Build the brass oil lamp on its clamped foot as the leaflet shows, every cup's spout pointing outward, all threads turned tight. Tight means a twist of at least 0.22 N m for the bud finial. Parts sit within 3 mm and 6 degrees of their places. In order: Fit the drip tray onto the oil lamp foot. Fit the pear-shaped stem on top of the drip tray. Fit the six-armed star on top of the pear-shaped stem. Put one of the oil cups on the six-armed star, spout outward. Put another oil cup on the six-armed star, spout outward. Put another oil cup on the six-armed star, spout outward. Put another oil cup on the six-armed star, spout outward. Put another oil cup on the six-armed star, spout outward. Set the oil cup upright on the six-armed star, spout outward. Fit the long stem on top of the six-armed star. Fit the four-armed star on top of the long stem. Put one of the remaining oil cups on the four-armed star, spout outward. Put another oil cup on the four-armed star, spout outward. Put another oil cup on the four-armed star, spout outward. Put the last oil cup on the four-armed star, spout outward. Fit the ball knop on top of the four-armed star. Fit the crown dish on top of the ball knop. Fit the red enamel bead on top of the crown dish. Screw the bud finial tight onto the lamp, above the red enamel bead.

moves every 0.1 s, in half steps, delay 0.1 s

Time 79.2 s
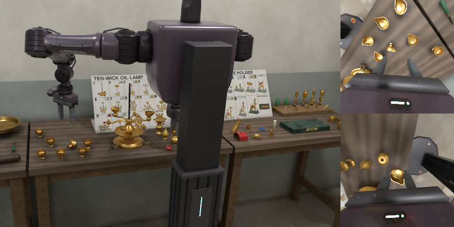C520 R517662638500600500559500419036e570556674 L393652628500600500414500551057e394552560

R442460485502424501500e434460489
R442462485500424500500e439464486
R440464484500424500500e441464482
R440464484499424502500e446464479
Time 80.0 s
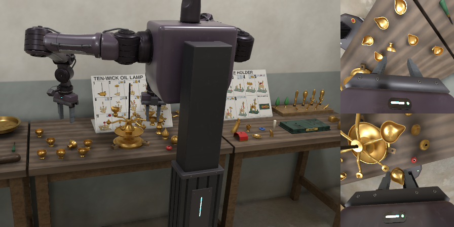C520 R490646632500600500598500522036e543540667 L394652628500600500414500551057e394551560

R480488493499472502500
R492494497499486502500
R500496500
R503498500
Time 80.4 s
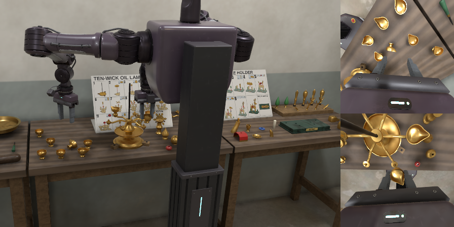C520 R484644630500600500590500544036e539537664 L394652628500600500414500551057e394551561

hold
hold
R503498500501500498500
hold
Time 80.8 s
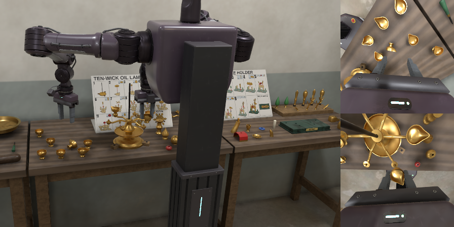C520 R484644630500600500590500544036e539537664 L394652628500600500414500551057e394551561

hold
hold
R493502503499500502500
R485506507
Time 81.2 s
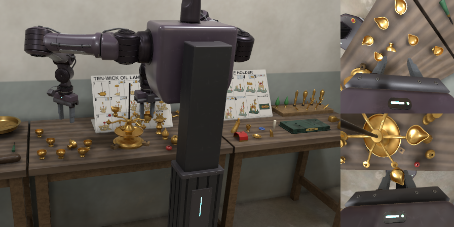C520 R484644631500600500590500544036e539537664 L394652628500600500414500551057e394551561

R488508506
R492508504
R499508502
R503508500
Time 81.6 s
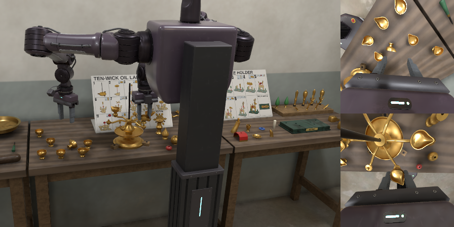C520 R481646632500600499590500544036e537538663 L393652628500600500414500551057e394551561

R503510500
R503510500
R501510498
R501510498
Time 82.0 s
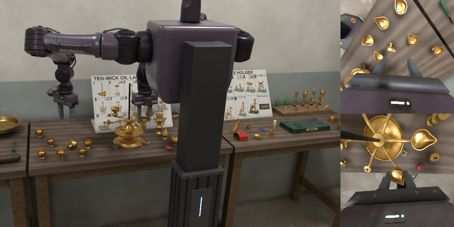C520 R481648632500600499590500544036e537540663 L394652628500600500414500551057e394551561

R503506500
hold
hold
R504500498500500500512
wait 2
